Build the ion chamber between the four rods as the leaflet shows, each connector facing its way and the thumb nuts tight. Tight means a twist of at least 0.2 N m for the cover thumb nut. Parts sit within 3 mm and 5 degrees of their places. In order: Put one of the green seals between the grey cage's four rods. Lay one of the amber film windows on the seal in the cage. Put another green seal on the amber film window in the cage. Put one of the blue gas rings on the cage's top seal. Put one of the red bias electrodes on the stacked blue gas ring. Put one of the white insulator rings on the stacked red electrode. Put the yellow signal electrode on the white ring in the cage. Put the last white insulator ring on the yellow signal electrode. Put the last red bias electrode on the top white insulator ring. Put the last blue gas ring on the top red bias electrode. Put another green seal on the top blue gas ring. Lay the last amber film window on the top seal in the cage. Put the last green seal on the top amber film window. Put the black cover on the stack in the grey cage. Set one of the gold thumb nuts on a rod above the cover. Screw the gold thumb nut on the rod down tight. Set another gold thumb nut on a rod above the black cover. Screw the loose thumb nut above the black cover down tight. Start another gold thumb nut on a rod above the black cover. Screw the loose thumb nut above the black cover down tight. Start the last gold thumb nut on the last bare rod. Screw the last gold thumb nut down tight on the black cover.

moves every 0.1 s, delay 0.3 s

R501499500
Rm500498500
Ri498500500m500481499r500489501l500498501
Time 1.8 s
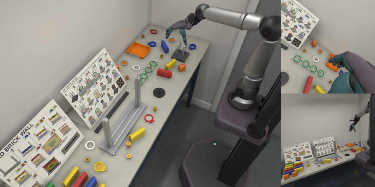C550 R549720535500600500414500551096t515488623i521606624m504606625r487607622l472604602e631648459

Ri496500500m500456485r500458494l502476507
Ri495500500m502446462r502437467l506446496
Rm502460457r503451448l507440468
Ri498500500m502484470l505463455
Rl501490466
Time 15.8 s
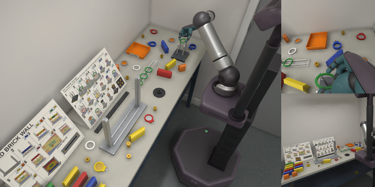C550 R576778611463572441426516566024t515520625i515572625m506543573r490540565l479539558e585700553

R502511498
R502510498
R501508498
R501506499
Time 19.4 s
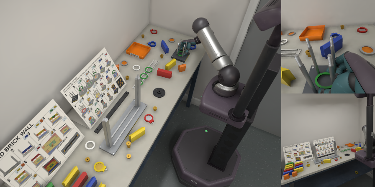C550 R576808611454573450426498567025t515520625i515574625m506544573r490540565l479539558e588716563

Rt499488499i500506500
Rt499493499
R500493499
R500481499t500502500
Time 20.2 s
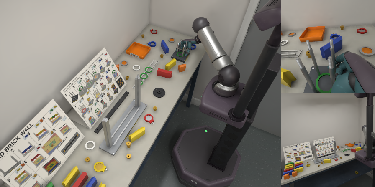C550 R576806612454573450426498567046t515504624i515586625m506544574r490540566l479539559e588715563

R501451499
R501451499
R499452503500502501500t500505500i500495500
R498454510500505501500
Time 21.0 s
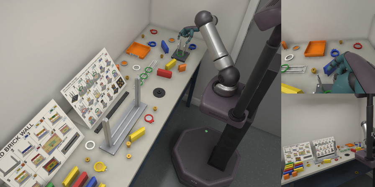C550 R576778613452573452428498569036t515512624i515581625m506544574r490540566l479539559e587699554

R485511564499527501500t500499500i500501500m500500501l500500501
R485518564499527501500m500500501
R486527560499528501500t500499500
R487536555500528501500
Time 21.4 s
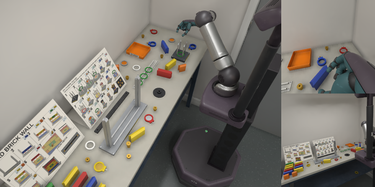C550 R572774630442573463445499583030t515516625i515577626m506543574r490540565l479540559e588700554

R489544546500527501500
R491550536500525501500
R493549525500522501500
R496544515500519501500
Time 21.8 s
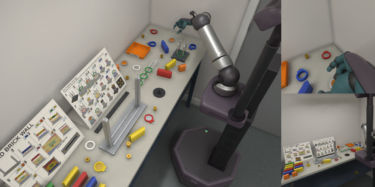C550 R567783649433572479470500596032t515514624i515579625m506544574r490540566l479539560e587708559

R498533507500514500500
R500520502
hold
R500503499501502500500
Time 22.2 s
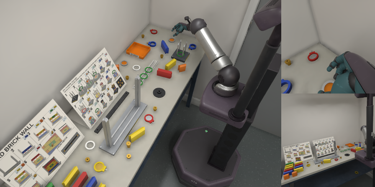C550 R565797658429571495493500600032t515514624i515579625m506544574r490540566l479539560e584716561

hold
hold
hold
hold
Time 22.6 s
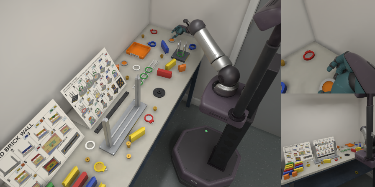C550 R565801659429571498498500600032t515514624i515579625m506544574r490540566l479539560e583718561

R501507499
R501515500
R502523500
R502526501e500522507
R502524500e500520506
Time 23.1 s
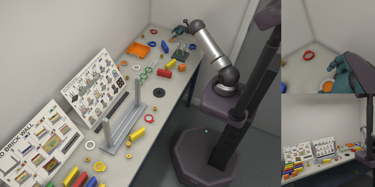C550 R565801659429571499498500600032t515514624i515579625m506544574r490540566l479539560e582718561

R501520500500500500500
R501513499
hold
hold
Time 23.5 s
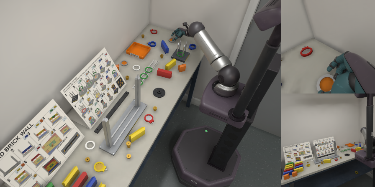C550 R565809660429571499498500600032t515514624i515579625m506544574r490540566l479539560e583724563

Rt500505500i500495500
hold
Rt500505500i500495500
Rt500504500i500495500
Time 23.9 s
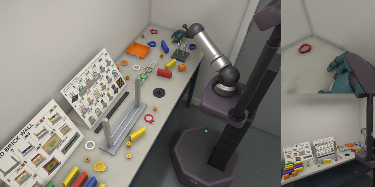C550 R565812660429571499498500600032t515514624i515579625m506544574r490540566l479539560e583727564

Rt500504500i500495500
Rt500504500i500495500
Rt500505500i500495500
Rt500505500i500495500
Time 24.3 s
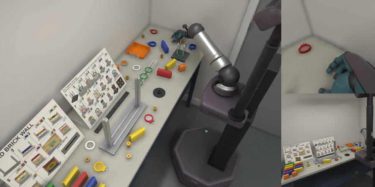C550 R565812660429571499498500600024t515520625i515573626m506543574r490540566l479539560e583727564

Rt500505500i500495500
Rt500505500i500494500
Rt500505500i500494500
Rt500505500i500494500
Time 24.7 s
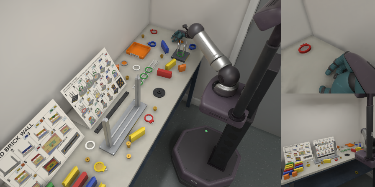C550 R565812660429571499498500600015t515525625i516567626m506543574r490540566l479539560e583727564

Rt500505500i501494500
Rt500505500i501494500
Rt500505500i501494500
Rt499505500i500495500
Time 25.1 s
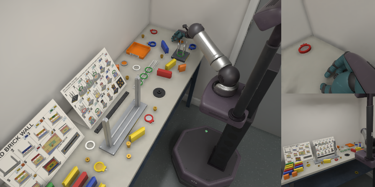C550 R565812660429571499498500600006t515531625i516560626m506543574r490540566l479539560e583727564

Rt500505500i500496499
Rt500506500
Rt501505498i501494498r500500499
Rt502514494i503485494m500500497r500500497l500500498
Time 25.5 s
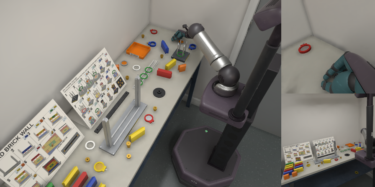C550 R565812660429571499498500600000t515537625i517553626m506543574r490540566l479539560e583727564

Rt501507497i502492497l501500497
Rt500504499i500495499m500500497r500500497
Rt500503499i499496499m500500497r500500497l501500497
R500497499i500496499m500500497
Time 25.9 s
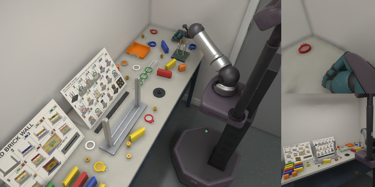C550 R565812660429571499498500600000t515540624i518551625m506544574r490540565l478539559e583727564

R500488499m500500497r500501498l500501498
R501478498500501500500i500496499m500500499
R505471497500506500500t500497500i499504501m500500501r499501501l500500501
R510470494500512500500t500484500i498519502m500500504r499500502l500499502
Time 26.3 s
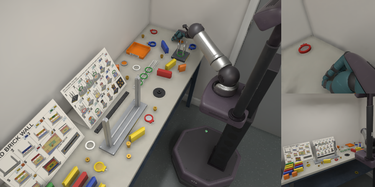C550 R565812660429571499498500600000t515539624i517551625m506544569r490540561l479539555e583727564

R517473491500518500500t500477500i498529500m500500506r500500503l500498503
R524477488500521500500t500479500i499524500r500500502l500499503
R530482486500523500500i499517498r500500502
R533487485500523500500i500506499r500500502e487475480
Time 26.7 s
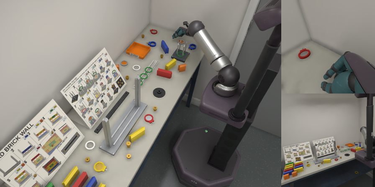C550 R567804659429571504505500600007t515530625i516560628m506543571r490541562l479539556e582720562

R532493485500522500500i500501499l500501501e486482482
R529498486500520500500i500498499r500499501e486489485
R522504489500517500500t500501500r500499501e487497489
R515507492500514500500t500501500
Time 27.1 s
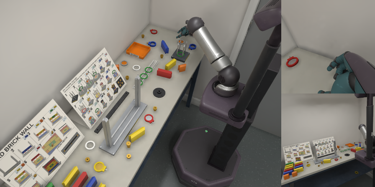C550 R576799656432571521529500596034t515514625i515581626m506544574r490541565l478539559e578710555

R508507495500509500500
hold
hold
hold
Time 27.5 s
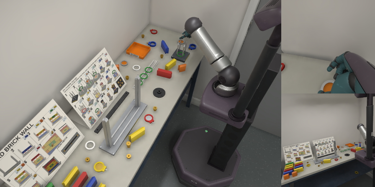C550 R583800653437571533546500589032t515514625i515579625m506544574r490540566l478539560e574708552

hold
R501508499
R502516499
R502524499
R502526499
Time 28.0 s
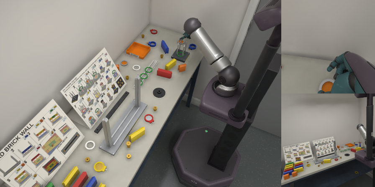C550 R583801653438571534548500588032t515514625i515579625m506544574r490540566l478539560e573709551

R501524499e494522506
R501520498
R500513499
hold
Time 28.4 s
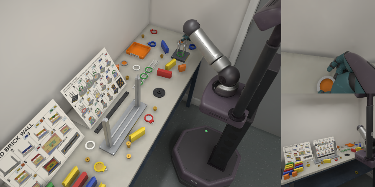C550 R583807653438571534548500588032t515514625i515579625m506544574r490540566l478539560e572714553

hold
Rt500505500
hold
Ri500494500
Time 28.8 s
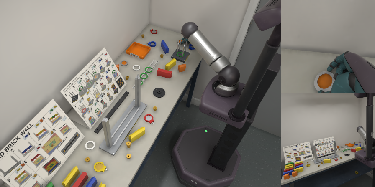C550 R583812653438571534548500588032t515514625i515579625m506544574r490540566l478539560e571718554

R501500499t500505499i501491499m500500498r500501498l501500499
Rt500506499i501491499m500500497l501500498
Rt500507499i500492499r500500498
Rt500507499i500493499m500500498r500500498l500500498
Rt499507499i500492499m500500498
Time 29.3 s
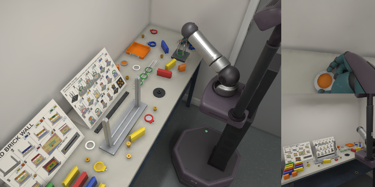C550 R583812653438570534548500588027t515518624i516575625m506544573r490540565l479539559e571718554

Rt500508499i501491499r500501498l500500498
Rt500509498i501490498m500500498
Rt500510498i501489498r500500498l500501499
R500499498t500511498i501488498r500500499l500501499
R500488498t500513497i501487497m500500499r500500499
R500474498499501500500t500514497i501485497
R499456494498502501500t500515497i501484497m500500498r500501499l500500499e507460485
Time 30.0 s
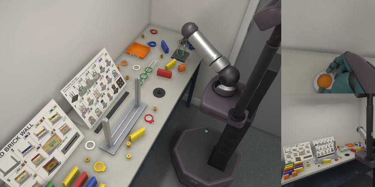C550 R584812653438570534548500588023t516521624i516574625m506544569r490541561l478540555e571718554

R499444487497503502500m500501498r500501498l500500498e510446477
R498437475496503502500t500512498i501488498m500500497r500500497l500501498e513437467
R497435465495503503500m500500497r499501497l501501498e516432459
R495438455495503503500t501513497i502487497m500501497l500501498
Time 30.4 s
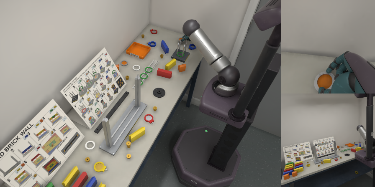C550 R583804652438571534549501587023t516521624i515573625m506544567r490542560l478540554e572713553

R494443448494504503500t501517496i502483496r500501498
R493451441494504503500t501520495i502480495
R493460435494504503500t502523494i503477493
R493472433495503503500t502524493i503476493e521456442
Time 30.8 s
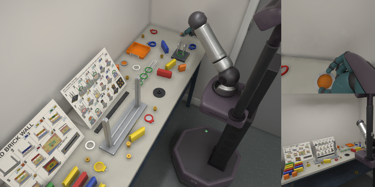C550 R582785642437570533552507585024t515521624i516573625m506545563r490543557l478542552e576693541

R493483435495503503500t502526493i503475492e515467447
R494497446496502503500t502527492i502474491e505481461
R496507460496502502500t502528492i502473491
R498509476t503529491i502472491
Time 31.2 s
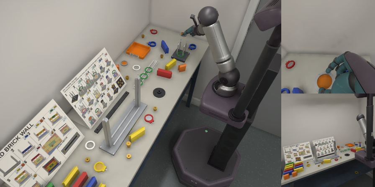C550 R580773623437570532556513582024t515521624i517573626m506545563r490543556l478542551e583675523

Rt502522494i502479494
R501502495t501513497i501488497m500500499l500500499
Ri501489498
hold
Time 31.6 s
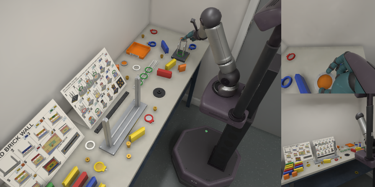C550 R578774611436570531557517580024t515520624i515572625m506545563r490543556l478542551e583670513

Rt501512498l501500500
hold
hold
hold
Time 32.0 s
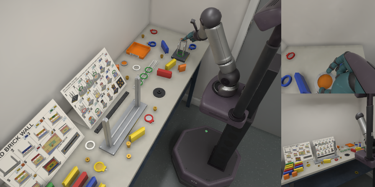C550 R578774610436570531557517580024t515521624i515573625m506545562r490543556l478542550e583670512

R501500500
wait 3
R501502500501500501500
R501504500
R501507500
R501508500
R501510499
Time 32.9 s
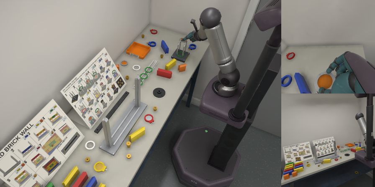C550 R578775610435570531557517580024t515521624i515573625m506545562r490543556l478542550e583671513

R501511499
R501512499
R501511499
R501510498
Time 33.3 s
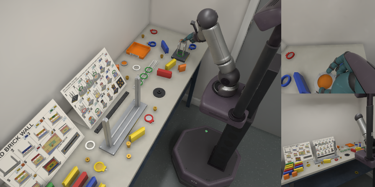C550 R578777610435569531557517580024t515521624i515573625m506545562r490543556l478542550e580673514

R501508499
R501506499
R501504500
hold
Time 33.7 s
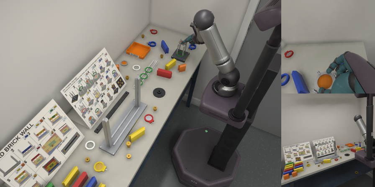C550 R578781610435569531557517580024t515521624i515573625m506545562r490543556l478542550e576676516

R502501501
R502501501
R502501501
R502503500
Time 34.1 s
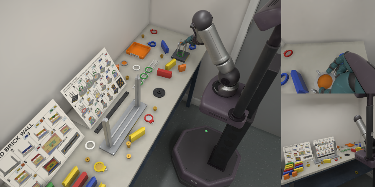C550 R578782610435569531557517580024t515521624i515573625m506545562r490543556l478542550e575677517

R501504500
R500505499502501499500
R499503497505501497500t501516496i502486496m500500501
R499504496508500495500t501519495i502483495
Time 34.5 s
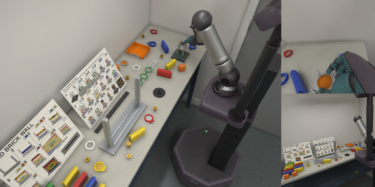C550 R578783610435569531557517580024t515520625i515572625m506545562r490543556l478542550e575677518

R499505496511500493500t501513497i502489497e456531485
R499507496510500493500e457534487
R499508498509500494500e463533490
R500514499e471531498
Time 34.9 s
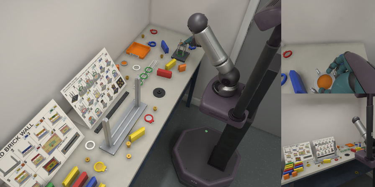C550 R578785610438570535558511581024t515520624i515573625m506545563r490543556l478542550e570681517

R501522499
R501529499
R501532499
R501534499
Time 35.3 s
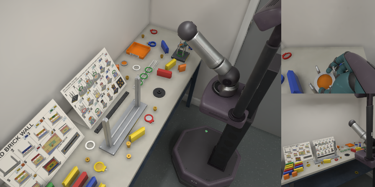C550 R577788610442570541558501581024t515520624i516573625m506545563r490543556l478542550e558690514

R501534500e483537513
R501531500
R501527500
R501518499
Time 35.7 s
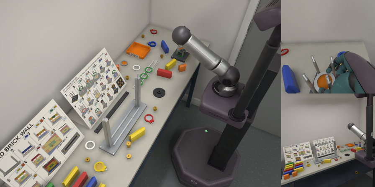C550 R577798609442570541558500581024t515520624i516573625m506545563r490543556l478542550e552700518

hold
hold
hold
hold
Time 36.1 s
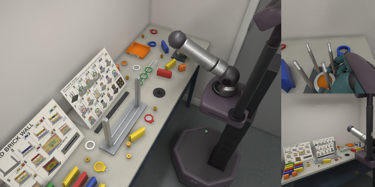C550 R577806610442570541558500581024t515520624i516573625m506545563r490543556l478542550e548710521

R501500500t501512498i501489498
Rt500508499i500493499m500499502r500499502l500499501
Rt499500500i499500500m500500506r500499503l501498505
Rt499494500i499506500m500498508r500498508l501497506
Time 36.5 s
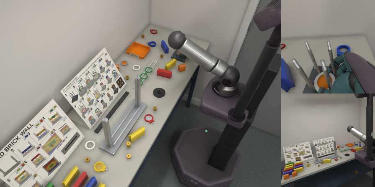C550 R577806609442570541558500581024t515520624i516573625m506545563r490543556l478542550e547711521

Rt499493500m500499508r500499505l500499507
Rt500493500i500507500
Rt500495500i500503500m500500503r500500502
Rt500499500i500501500
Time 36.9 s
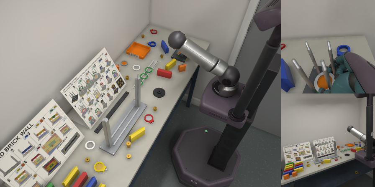C550 R577806610442570541558500581027t515518624i515576625m506544570r490541562l479539556e548710522

R501497500t500501500i500499500r500500502l501500501
R501487500r500500502
R501475499
R501463499e514465486
R501456499
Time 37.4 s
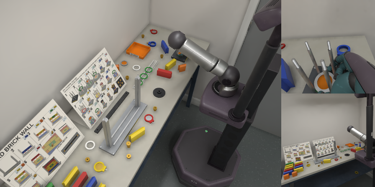C550 R577806610442570541558500581034t515513624i515580625m506543574r490541565l478539559e548711522

R501453499
R501452500
R501452500e530454477
R500453501500499500500t500494500i500506500e532456478
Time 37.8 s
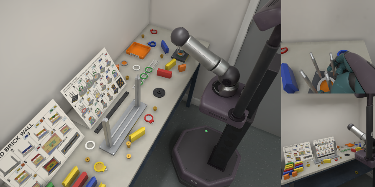C550 R577797609442570541558500581033t515514624i515579625m506543574r490541566l479539560e551701518

R490459505500493500500t500493500i500507500e533463486
R478467510500487500500
R465479516500480500500
R456489520500476500500
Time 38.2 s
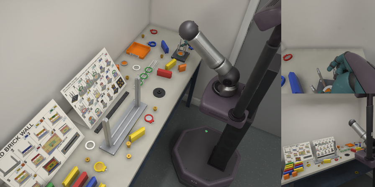C550 R577783609442570541558500581034t515513624i515581625m506543574r490541566l479539560e560687511

R451497522501474500500e511503528
R449501522501473500500e504510531
R448504522501473499500e499516532
R447505522500473499500e498519533
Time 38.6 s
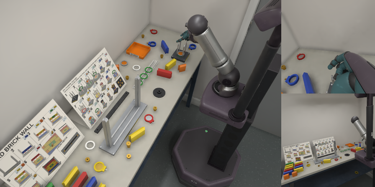C550 R568775613436571531543500590043t515508624i515586625m506543574r490541566l479539560e569679513

R447507520500473500500e496522533
R446507517500473500500e495525532
R446508510500473500500
R445509503500473500500
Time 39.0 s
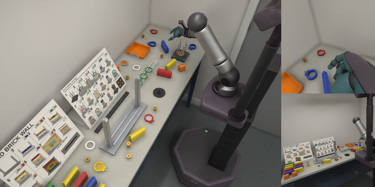C550 R551775620431571512516499599043t515507624i515586625m506543574r490541566l479539560e570683522

R448510491501474500500
R452511480501474500500
R460511468501474500500
R467510460501473500500
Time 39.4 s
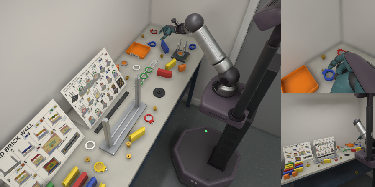C550 R534778624430571491487499599043t515507624i515586625m506543574r490541566l479539560e569690531

R476509453500473500500
R483508449501473500500
R488508446500473500500e494502496
R492508445501473500500
